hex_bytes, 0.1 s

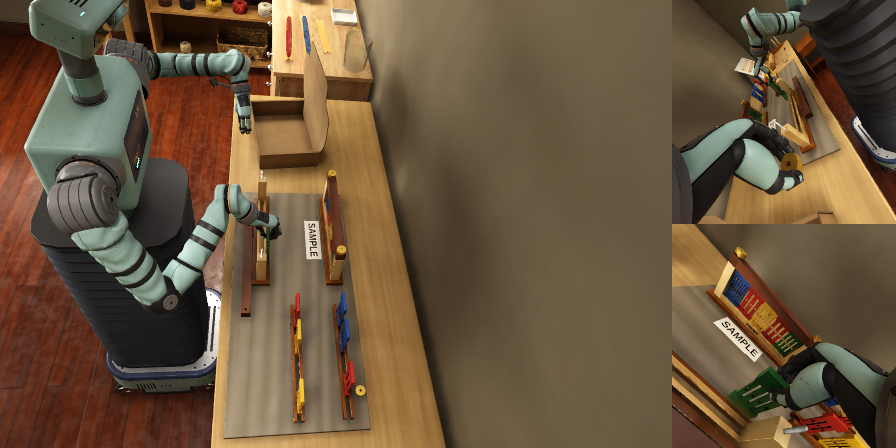R -44 1082 789, 4 100 0, 100 -4 8, 5, tips 13 31 105, 19 48 106, 6 49 105. L -163 1028 1182, 0 100 0, -43 0 90, 20, tips 13 -23 104, 20 -55 105, 5 -56 105. Base. Camera 2058, 11 78 62, 99 -14 0

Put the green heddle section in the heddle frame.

8007B881A7E2809802FFF8008008008008008008008008008068037FE800800800EFF800800800800800800800800800800800800
